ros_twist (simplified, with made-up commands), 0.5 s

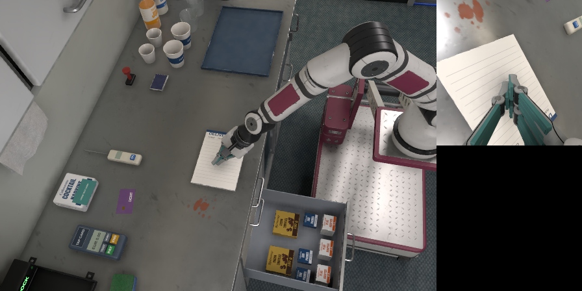R 467 -617 950, 17 -53 -83, -49 -77 40, 0. Camera 1016 -366 2047, -47 -21 -86, -24 96 -10

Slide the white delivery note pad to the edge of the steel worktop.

twist: {linear: {x: 0.027, y: 0.051, z: -0.003}, angular: {x: 0.00, y: 0.00, z: 0.00}}
gripper: {position: 0.000}
